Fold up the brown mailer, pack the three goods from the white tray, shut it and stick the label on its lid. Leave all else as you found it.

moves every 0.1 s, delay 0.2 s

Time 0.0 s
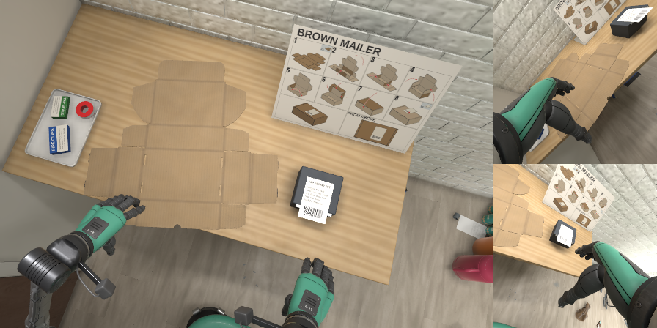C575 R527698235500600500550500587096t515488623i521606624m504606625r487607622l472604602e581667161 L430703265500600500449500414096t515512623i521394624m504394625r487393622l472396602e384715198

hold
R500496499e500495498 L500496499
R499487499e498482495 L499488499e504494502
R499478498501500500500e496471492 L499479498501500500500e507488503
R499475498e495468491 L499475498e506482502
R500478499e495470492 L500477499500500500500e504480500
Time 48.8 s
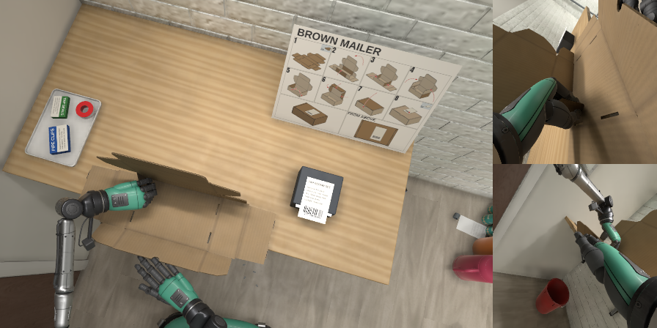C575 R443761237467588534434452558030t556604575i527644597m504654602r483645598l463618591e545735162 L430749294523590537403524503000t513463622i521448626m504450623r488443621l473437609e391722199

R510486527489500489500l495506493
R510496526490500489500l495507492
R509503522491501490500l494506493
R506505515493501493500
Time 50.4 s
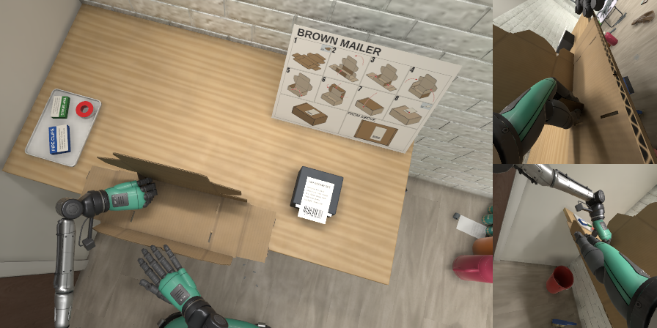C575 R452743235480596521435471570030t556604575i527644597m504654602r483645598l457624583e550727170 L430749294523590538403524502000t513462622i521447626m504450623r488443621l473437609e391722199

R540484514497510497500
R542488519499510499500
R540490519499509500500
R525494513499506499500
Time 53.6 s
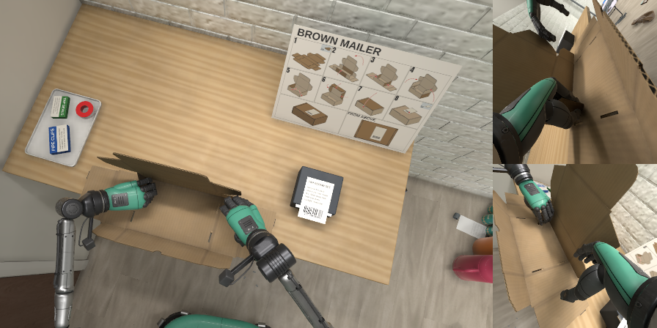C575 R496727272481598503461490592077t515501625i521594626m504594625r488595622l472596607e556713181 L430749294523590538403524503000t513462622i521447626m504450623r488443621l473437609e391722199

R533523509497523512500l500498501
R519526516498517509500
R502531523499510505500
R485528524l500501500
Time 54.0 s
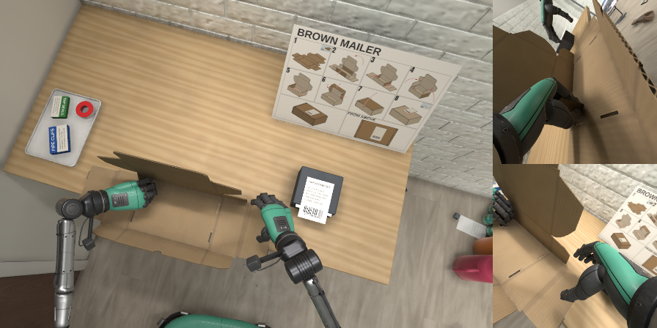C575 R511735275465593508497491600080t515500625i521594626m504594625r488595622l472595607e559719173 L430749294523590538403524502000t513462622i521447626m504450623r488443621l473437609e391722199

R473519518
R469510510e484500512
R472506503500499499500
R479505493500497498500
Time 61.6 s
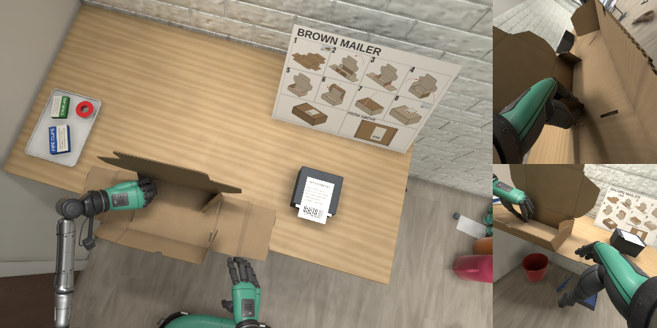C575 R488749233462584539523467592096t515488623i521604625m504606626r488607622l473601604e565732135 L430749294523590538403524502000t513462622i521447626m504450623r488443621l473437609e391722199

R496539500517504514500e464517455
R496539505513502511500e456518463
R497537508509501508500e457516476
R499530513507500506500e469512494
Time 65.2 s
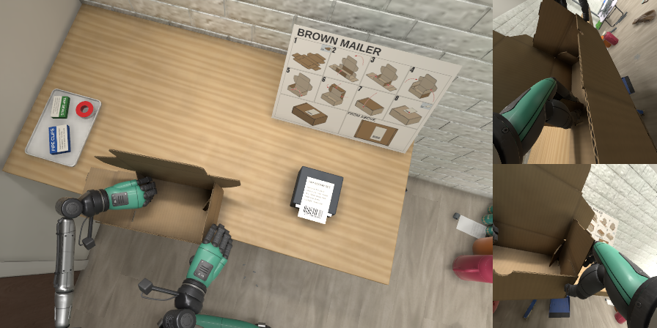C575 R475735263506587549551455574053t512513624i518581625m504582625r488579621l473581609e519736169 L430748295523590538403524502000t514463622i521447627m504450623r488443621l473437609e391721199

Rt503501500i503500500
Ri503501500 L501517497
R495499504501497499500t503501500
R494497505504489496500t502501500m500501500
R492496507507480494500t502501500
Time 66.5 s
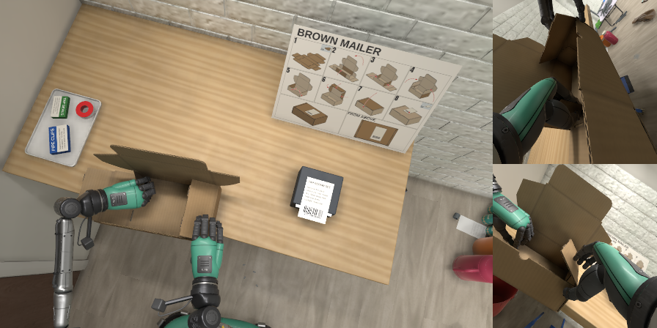C575 R470732267493584554499446584062t513506624i519585625m504581625r488577621l473579609e539731172 L429749295523590538403524502000t512464623i521448626m504451623r488443621l473437609e391722199

R494512510483498483500
R495514511481501480500
R496516510481503478500
R497517509483504478500
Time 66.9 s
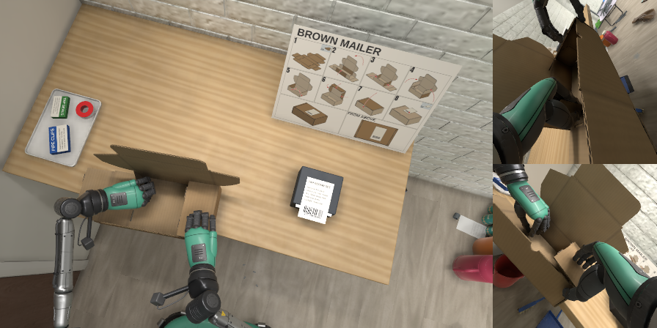C575 R469734269507594535483467593061t514505624i521583625m504580624r488577621l473579609e533723183 L429748295523590538403524502000t512465623i521448626m504451623r488443621l473437609e391721199

R498517508484504479500e470473523
R500517507485504480500e475468522
R502517506486504483500e478469518
R504516504488503487500e483476513
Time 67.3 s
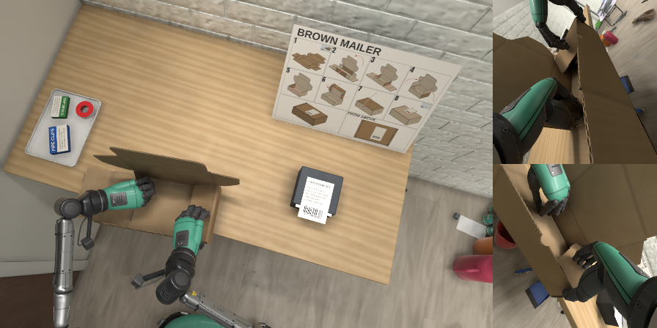C575 R468737270537592512482495598063t514503624i521583625m504581625r487577620l473579609e520711193 L429748295523590538403524502000t511464623i521448626m504451623r488443621l473437609e391721199

R506513500492498495500e503488507
R509511495495493504500e525500501
R511509492497489512500e540510495
R512508490498485516500
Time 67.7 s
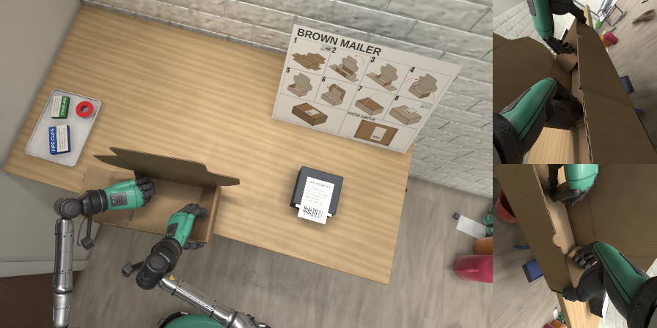C575 R468740269551586502481509598061t515506624i521583625m504581625r488578620l473579609e520705197 L429749295523590538403524502000t512464623i521448626m504450623r488443621l473437609e391722199

R513505489497481517500
R513503490495478517500t500492500i500508500m500510500r500512500l500513499
R513504493494475516500t499501500i500499500m500499500r499500500l500505501e536514479
R513505495493473515500t500499500i500500501m500501500r499502500l500502500e529510482
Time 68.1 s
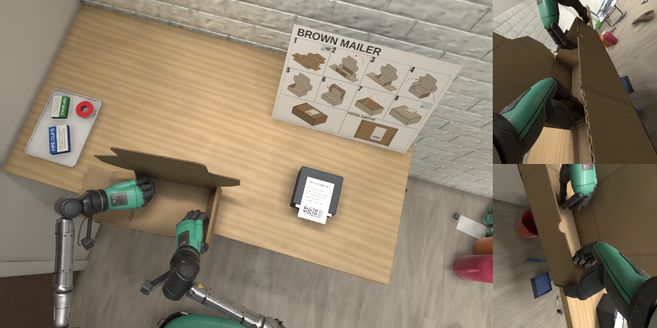C575 R470741265530595510456505590056t516511624i521583625m504582625r488581621l473581609e538711191 L429749295523590538403524502000t512464623i521448626m504450623r488443621l473437609e391722199

R511505500493472512500t500496500i500504500m500504500r499504500l500503499
R510506505493471508500t500492500i500508500m500508500r500507500l500507498
R509506509493471506500t500494500r500507500
R509506511493473505500i500502500m500503500r500504500
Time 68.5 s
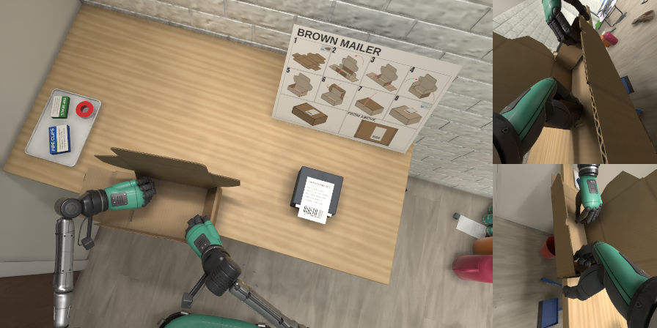C575 R474742262509599509424501565066t515506624i521588626m504587626r487590621l473589609e547712187 L429749295523590538403524502000t512464623i521448626m504450623r488443621l473437609e391721199

R506504508496482503500r500501500
Rr500498500
hold
Rm499500500
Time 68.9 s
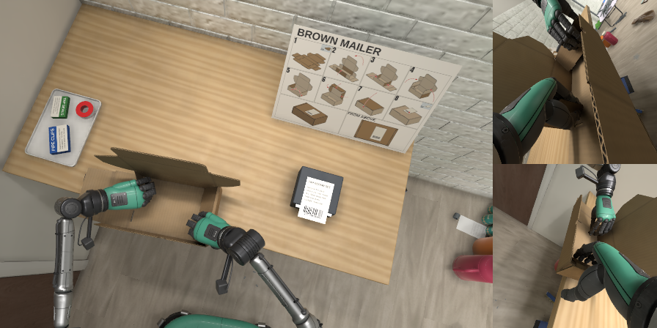C575 R476743265501600504407500537075t515502624i521592625m504592625r487595621l473594607e545710189 L429749295523590538403524502000t512464623i521448626m504450623r488443621l473437609e391721199

hold
R500502502499500500500m499499500
R499502503t500505500i500495500m501500500r500495500l500490502
R498503506500498500500m501500500
R496504508501497500500t500505500i500495500r501500500l500492501
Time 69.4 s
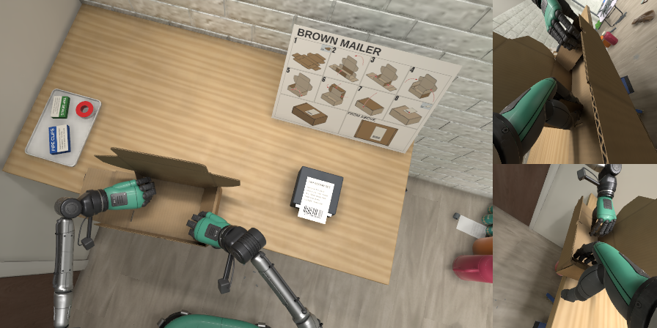C575 R476743265501600503407500537075t515502624i521592625m504593625r487593621l473593608e544709189 L429749295523590538403524502000t512464623i521448626m504450623r488443621l473437609e391721199

R496505509501497501500t500505500i500501500r500502500l500495500
R496505509501496501500t500505500l500496500
R496504509501496500500t500505500l499496500
R496504509501497500500t500504500l499496500
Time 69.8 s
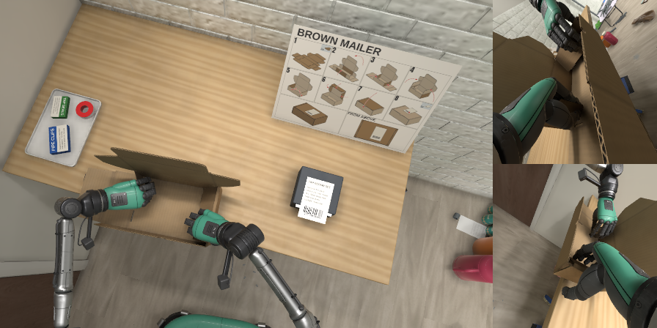C575 R474744267500600505406498533067t515509624i521588625m505593625r488591621l473581609e541709191 L429749295523590538403524502000t512464623i521448626m504450623r488443621l473437609e391721199

R496504509501497501500t500504500l500496500
R496504509501496501500t500504500l500495500
R497504509501497500500l500495500
R498504508501497500500t500503500l500501500
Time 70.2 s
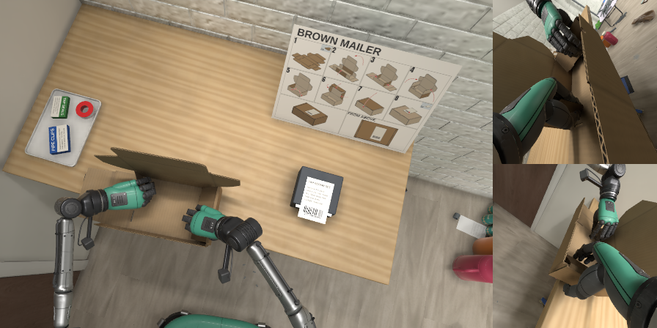C575 R473746271499600506404497527062t515514624i521590625m505593625r487592621l473576609e538708193 L429749295523590538403524502000t512464623i521448626m504450623r488443621l473437609e391721199

R500505508500498499500t500503500l500502500
R502505508500498499500t500506499i500496500m500498500r500498500l500513500
R502505508500498499500t501522496i500486500m500493500r500496500l500512500
R503504508499499498500t503538488i499477498m500488499r500494500
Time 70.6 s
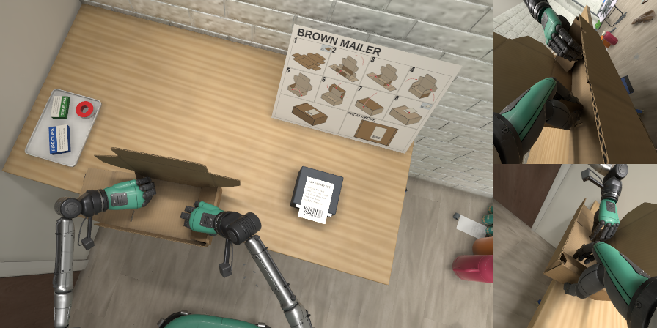C575 R472747273499600507403498524060t516516624i521590625m505593625r487592621l473576609e534706194 L429749295523590538403524502000t512464623i521448626m504450623r488443621l473437609e391721199

R502504508499499498500t502540485i499478498m500489499r500493500l500501500
R499503508500499499500t501541482i499480496m500487498r500493500l500498501
R497502507500499499500t500538483i500483495m500488498r500494500
R495502506500499498500t500536483i500486495m500490498r500494500l500499500
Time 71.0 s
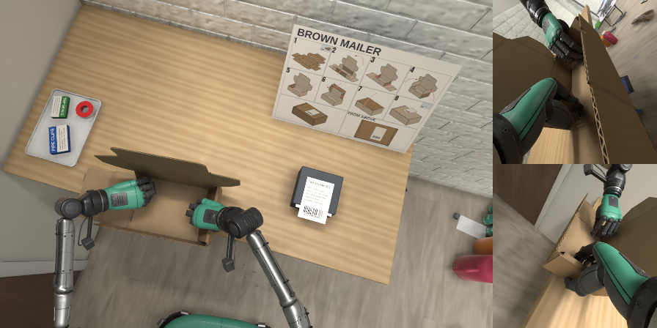C575 R475748275502600506402501522029t520530622i520570624m505580624r487584621l473587609e533704196 L429748295522590538403523502000t512465623i521449626m504451623r488443621l473437609e391721199

R494501505t500533484i500491497m500494499r500494500l500501500
R494501504500500499500r500494499l500501500
R495502504500501499500r500494499
R495502505500501498500r500495499l500501500
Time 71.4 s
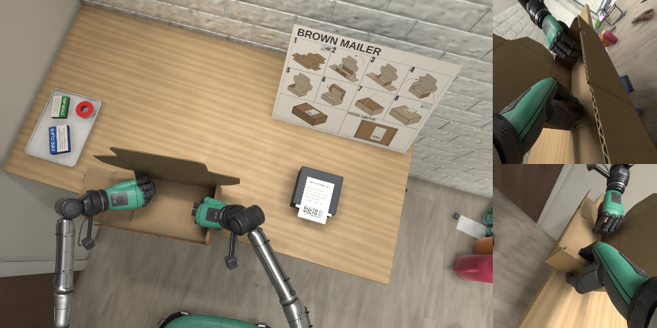C575 R477749275505600505402504521011t522538621i521560622m505568622r487576621l473587610e532703196 L429748295522590538403523502000t511465623i521449626m504451623r488443621l473437609e391721199

R495502505r500496500
R495502505500500499500t499532484i500490497m500495500r500496500
R496502505500500499500r500496500
R497502505500500498500
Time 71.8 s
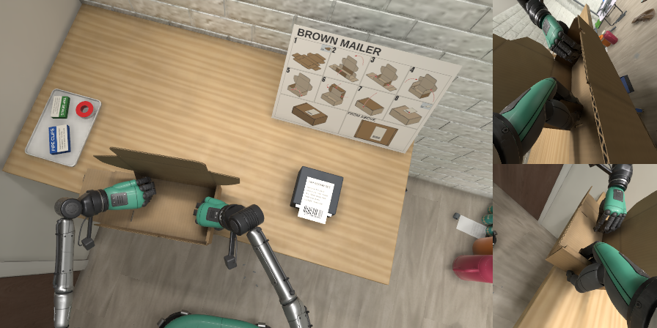C575 R478749276508600505403507522008t522541620i521560622m505567622r487570620l473587610e532703196 L429748295522590538403523502000t511465623i521448626m504451623r488443621l473437609e391721199

Rt499530483i499488496r500497500
R496503505r500497500
Rr500497500
Rr500497500
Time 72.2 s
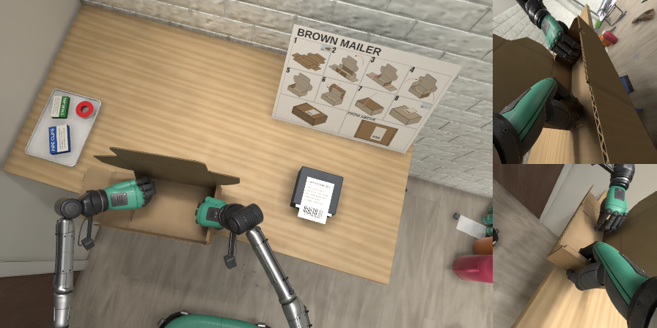C575 R479749276510599505403509521004t523543621i521561623m505564623r487566620l473587610e532702197 L429748295522590538403524502000t511465623i521448626m504451623r488443621l473437609e391721199

Rr500499500
Rr500502501
Rr500503501
Rr500502500
hold
Rr500498499
R497502505503500501500t497523487i500491497m500501500r500497499
R498501506510499502500t496517492i500494499m500503501r500498500l500502499
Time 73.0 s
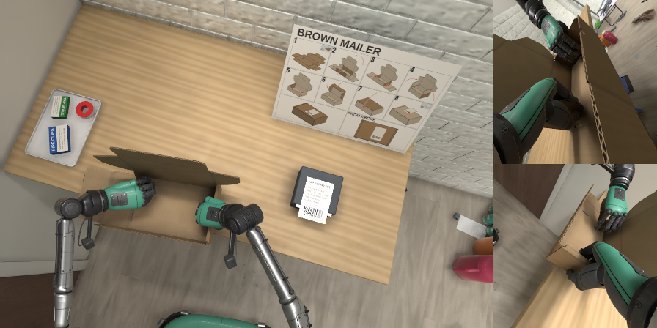C575 R479749276510599505403509521004t523543621i521562623m505564623r488566621l473587610e532702197 L429748295522590538403524502000t511465623i521448626m504451623r488443621l473437609e391721199

R498500507515498504500t496513494i500496499m500504501r500500501
R498498507516498505500t496511495i499497499r500502501
R498497507517498505500t495509496i499499499m500503500r500503501
R498496506517497505500t495508497
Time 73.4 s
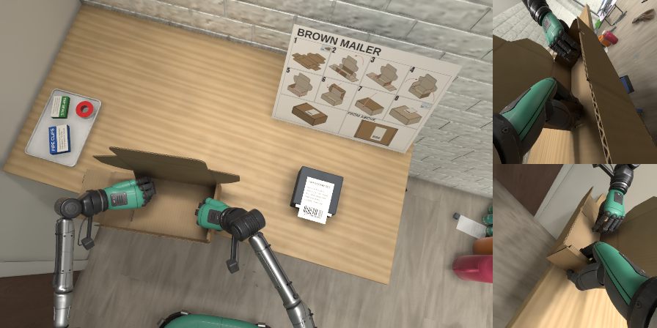C575 R479748277506598519402503519007t522542621i521562624m505567624r488565621l473586610e539707193 L429748295522590538403524502000t512465623i521448626m504451623r488443621l473437609e391721199

R498496505517497505500t496508497i500501500m500502501r500501500l499504499
R499496505517496505500t497510497i500499501m500500501r500498499
R500496505517496506500i500499500
R500496504517495506500
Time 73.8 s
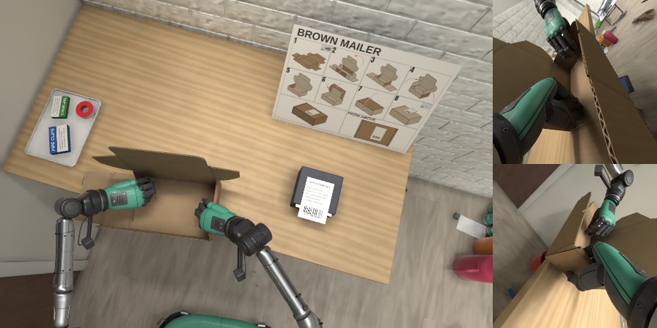C575 R479747279500591542401493515012t520539622i521564624m505570624r488567622l473587610e546713186 L429748295522590538403524502001t511465623i521448626m504451623r488443621l473437609e391721199

R499497504516495506500i500497499m500499500
R499497504516494506500
R499498504513496505500t498510497
R499498504507498503500
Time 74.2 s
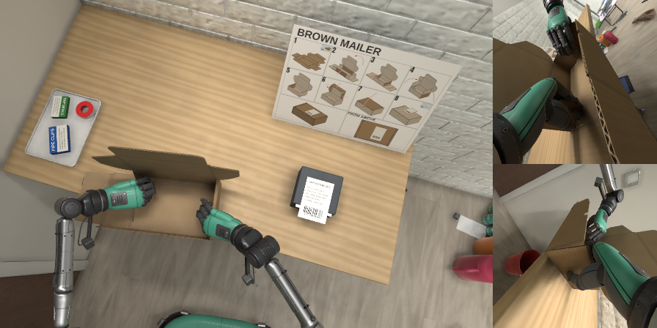C575 R480746281491580559401484506012t521540623i521564624m505569624r488566621l472589609e549717182 L429748295523590538403524502001t511465623i521448626m504451623r488443621l473437609e391721199

hold
Rt497510496
R497498502501500501500
hold
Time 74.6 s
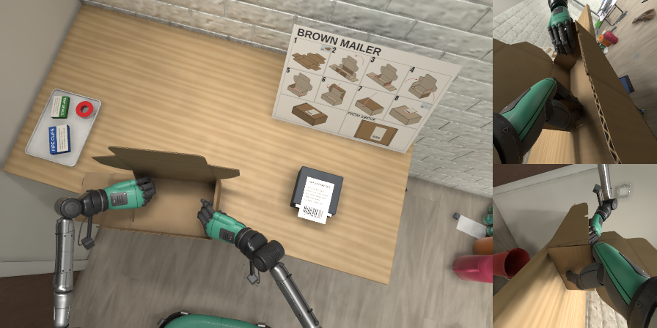C575 R480745281486573567402480501011t521540623i521564624m505568624r488566621l472589609e550720179 L429748295523590538403524502001t511465623i521447626m504451623r488443621l473437609e391721199

hold
R498500503t498510496 L503509499497497500500t503493498i500507498
R498502503 L501502501496493499500t501500500i500501500
R497502502 L498497500497493499500t500501500i500499500m500499500r500499500l500499500
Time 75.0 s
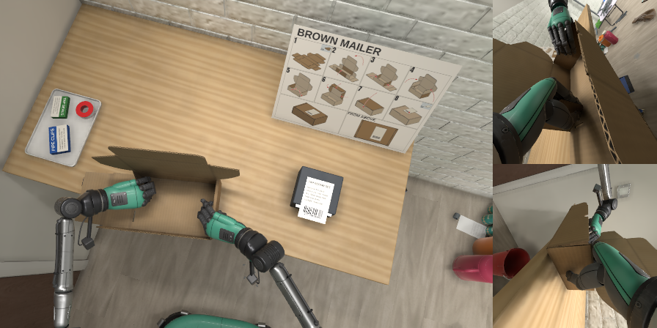C575 R480746282486572568402480501011t521540623i521564624m505568624r488566621l472589609e550720178 L429748295521590538403523499001t511465623i521447626m504451623r488443621l473437609e391722198

R497502500 L493493499499495499500t500502500i499498500m500498500r500498500l500498500
R498502499 L488490497t500501500i500495501m500497500r500497500l500497500
L485490495t500502499i500495500m500496500r500496500l500497500
L485490494t501509500i500485499m500488501r500491500l500492500
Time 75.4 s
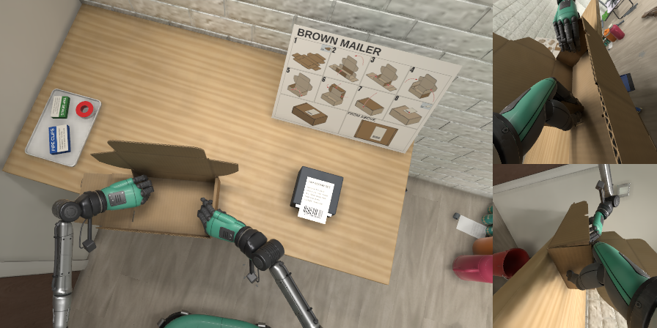C575 R480746282486572568402480501010t520541622i521564624m505568624r488566621l472589609e550720179 L426746294519591537403524491005t511468623i520448626m504449623r488441621l473435609e389723196

Rt500508497r500499500 L486487494t502515501i500480499m500482502r500486501l500487500
L490477493t503518501i500478498m500481502r500485501l500484500
L493468492t502518501i500480499m500480501r500483500l500483500
Rr500498500 L496464491499498500500t501518501i500483500m500481501r500482500l500487499
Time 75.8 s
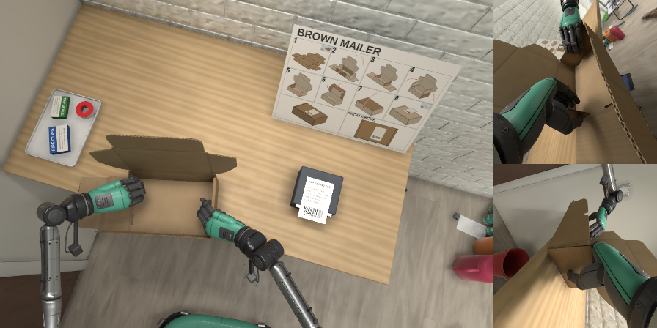C575 R480746282485572568402480501009t520542622i521564624m505568624r487567621l472589609e550720179 L421740292519591537403524491038t513482624i521428625m504431625r488426622l473421609e385723195

Rt501508497 L497467491498496500500t501518500i500483500m500481500r500482500l500489497
L499476492494491501500t501518499i500486500m500482500r500483500l500488495
L502487492491485503500i500487500m500482500r500487500l499489494
Rr500497499 L504494492489480504500t500506499i500491500r500492500l499492496
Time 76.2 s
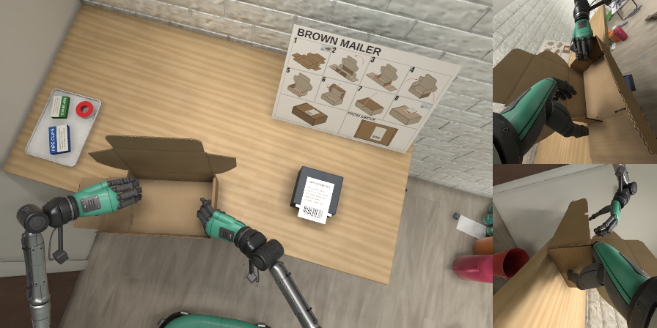C575 R480746282485572568402480501009t521542622i521564624m505568624r487567622l472589609e550720179 L419727288516592535404523484085t515506624i521406626m504406625r488403622l473404607e382721195

L505496492488479504500i500493499r500495500l499495497
Rt501508497 L505497492487478503500t500501500
Rr500498500 L506497492487478503500
L507496491487478504500
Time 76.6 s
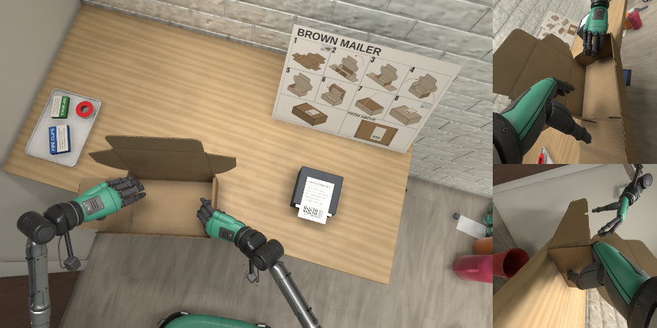C575 R480746282485572568402480500009t521542622i521563624m505568624r487567621l472589609e550720179 L420725284502598521413512452096t515512623i521395625m504394626r488394622l472398603e381721194

L508495491488479504500
Rr500497499 L508495492488478504500
L508495492487478504500
L510494492487478504500
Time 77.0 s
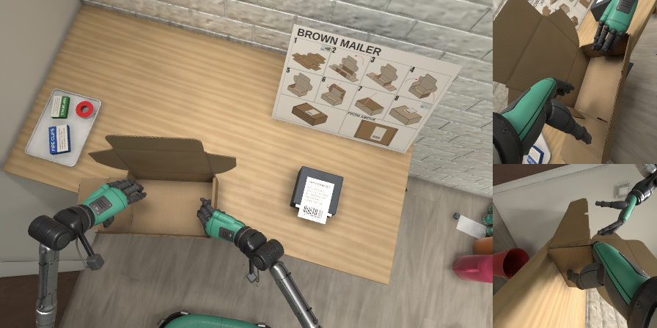C575 R480746282485572568402480500009t521542622i521563624m505568624r487567622l472589609e550720179 L423723279493600502432497426096t515512623i521394624m504394626r488394622l472398604e384720197

L511495492487479503500
Rr500498500 L511495493488479503500
L510497494488480504500
L510504495491485503500
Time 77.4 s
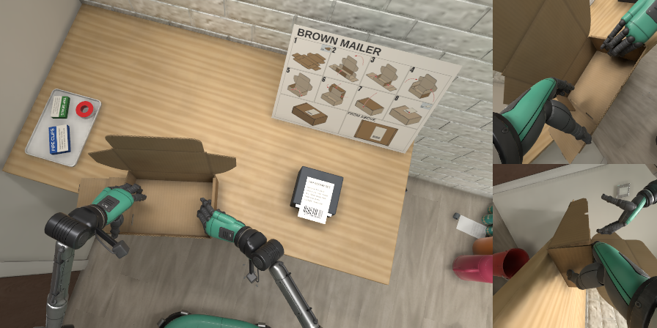C575 R480746282485572568402480500009t521542622i521563624m505568624r487567622l472589609e550720179 L427721275491598481459479411096t515512623i521394624m504394626r488394622l472398604e389717202

Rr500497499 L509513496494491502500
L507521496497496501500
L505526496
L505529497
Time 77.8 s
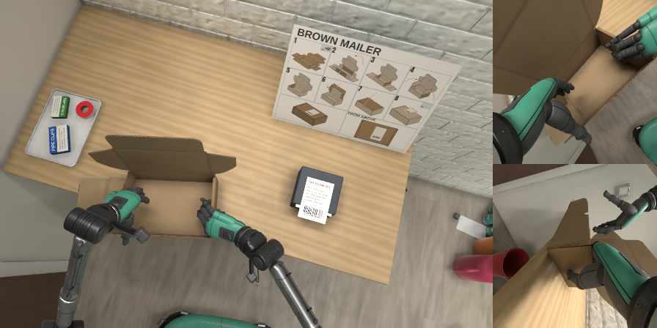C575 R480746282485572568402480500009t521542622i521563624m505568624r487567622l472589609e550720179 L430726273492595470475469409096t515512623i521394624m504394626r488394622l472398604e393717203

L505528498
L503525500
L502522501
L501520503
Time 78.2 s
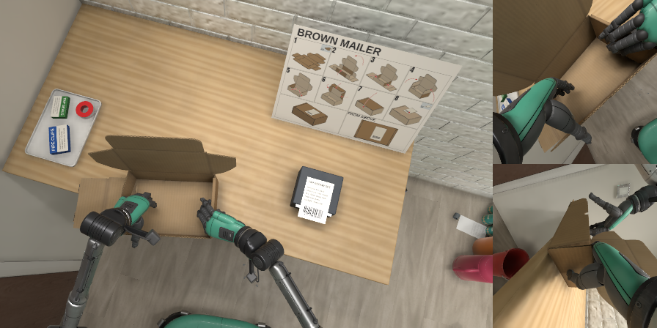C575 R480746282485572568402480500009t521542622i521563624m505568624r487567622l472589609e550720179 L432737272492595470475468409096t515512623i521394624m504394626r488394622l472398604e393722199

L500518504
Rr500498500 L500515503
L500515503t500496502
L500511503t500493502
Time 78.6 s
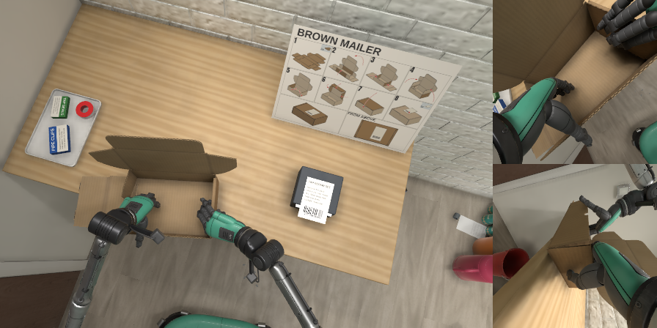C575 R480746282486572568402480501009t521542623i521563624m505568624r487566622l472589609e550720179 L433744273492595470475469409096t515517621i521394624m504394626r488394622l472398604e393724197

Rr500498500 Lt500492503m500498500
L499508500t500492503
Lm500495500
Lt500490503m500495500
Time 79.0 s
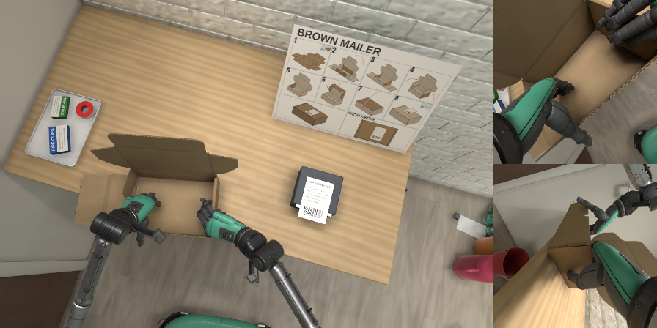C575 R480746282486572568402480501009t521542623i521563624m505568624r487566622l472589609e549720179 L433745274492595471475470408096t515517621i521394624m504397625r488394622l472398604e393724197

Lt500489504m500495500
Lt500493502i500504501m500499500r500503500l500501501
Lt500491503i500507502m500501500r500509500l500504502
Lt500488503i500507502m500502500
hold
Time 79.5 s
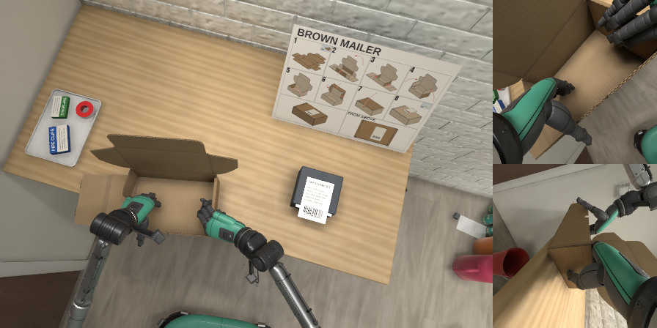C575 R480746282486572568402480501009t520542623i521563624m505568624r487566622l472589609e550720179 L433745274492595471474470408096t515515622i521397625m504396625r488396622l472399604e393724197

Lt500491503
Lt501492503i500499500
Lt501495502
Li500498500m500499501
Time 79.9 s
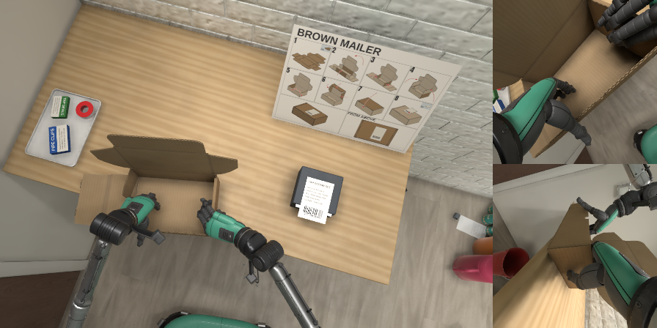C575 R480746282486572568402480501009t520542623i521563624m505568624r487566622l472589609e550720179 L433745274492595471474470408096t515512623i521402626m504397625r488402622l472402605e393724197

Lt500499500
hold
Li500498499m500497500
R499502500 Lt499500500
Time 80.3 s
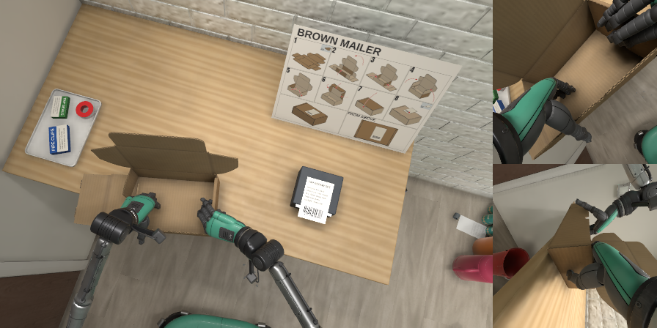C575 R480746282486572568402480501009t521542623i521563624m505568624r487566622l472589609e550720179 L433745274492595471474470408095t516510623i521402626m504400625r488402622l472402605e393724197

R499503502497498501500 L499508499
R499504505494496501500 L499509499t500501500
R500505507493496502500
R500507508494497502500 L499510500
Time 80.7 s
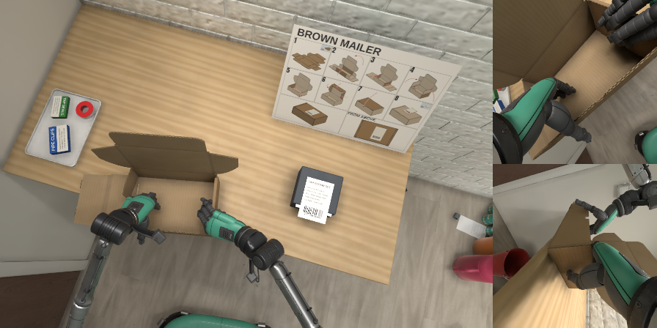C575 R480746282485574565402479500009t521541623i521563624m505568624r487566622l472589609e548719181 L433745274492596472475471408095t515511623i520403627m504400625r488402622l472402605e393724197

R500510506495498501500 L499510500
R500512505497498501500 Lt499494501i500498499m500499501
R500513505 Lt499491503i500499500
R500514505t498507498r501498499 Lt500494502
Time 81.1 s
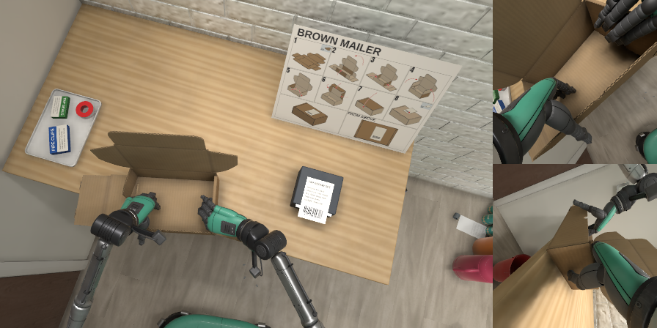C575 R480747283482578559402478498009t519542622i521564624m505568624r487566622l472589609e546717183 L433745274492596473475472407096t516512623i520404627m504399624r488402622l472402605e393724196

R501514505 Lt500495501i500500498m500503501r500504500l500503502
R501514505 Lt500496501m500503501
Lt500497501i500499499
hold
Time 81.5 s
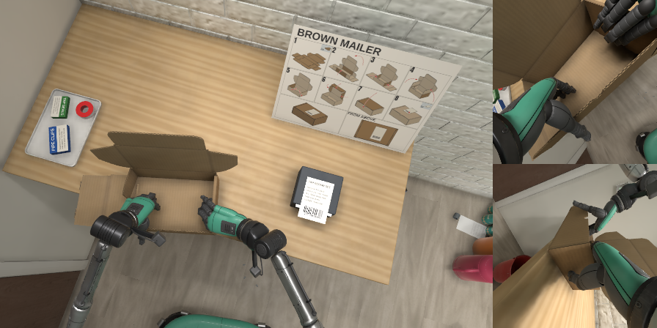C575 R480747283481579559403478498010t517541622i521564624m505568624r488565622l472589609e545717183 L433745274492596473474472407094t515510624i520405627m504397624r488405622l472403606e393725196

Lt500499500
R501513505
R501515505
R501516505 Lt499500500i501498499m500501501
R501517505
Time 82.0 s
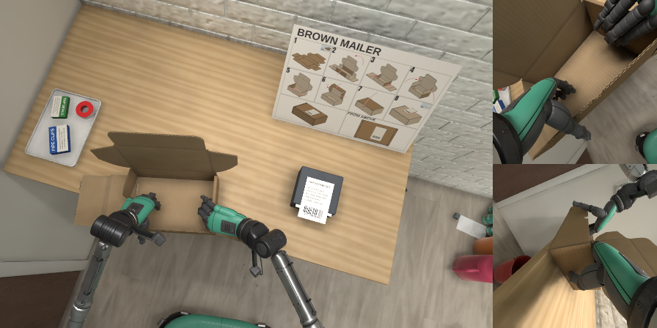C575 R480747284481579559403478498010t516541622i521564624m505568624r488565621l472589609e545717183 L433745274492596473474472407091t516507624i520404626m504399624r488406622l473406608e393725196

hold
R501517505 Li500499500
R501517505500499500500
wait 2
Rt501507498
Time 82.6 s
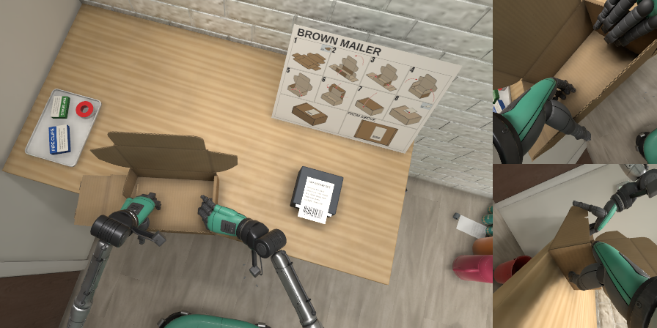C575 R480748283481579558403477499010t515541623i521564624m505568624r488565621l472589609e545717183 L433746274492596473474472407093t515508624i521403625m504398624r488406622l473406608e393725196

Rt501506498i500499500
Rt501504498
Rt500504499i500500501m500501500
R501517505
R502518505t501508498i500498500m500499500
Rt501508498m500499500
R502518505t501505498i500499499
Rt501503499i500501500m500501500l501501500
